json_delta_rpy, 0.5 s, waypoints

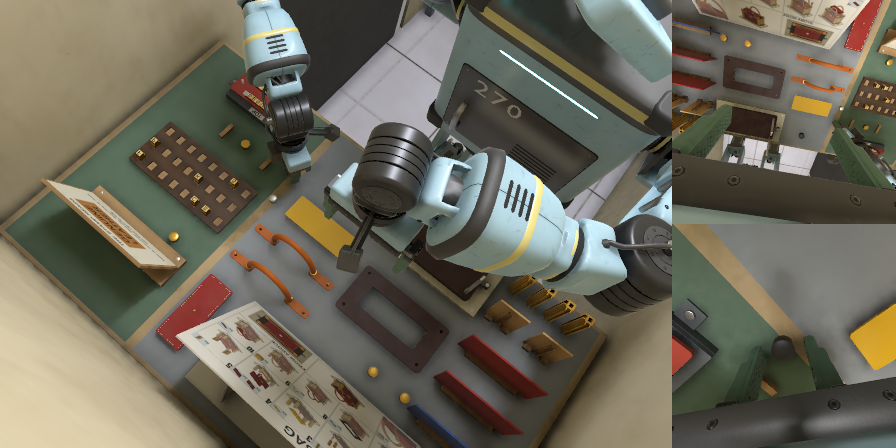R 302 -329 18, 1 1 -100, 46 89 1, 44. L 459 -60 398, 0 0 -100, 0 -100 0, 110. Base. Camera 726 27 1115, -33 -17 -93, -63 77 9

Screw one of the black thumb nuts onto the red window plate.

{"right": {"position": {"x": -0.2, "y": 0.4, "z": -2.3}, "grip": 0.04}, "left": {"position": {"x": 0.0, "y": 0.0, "z": 0.4}}}
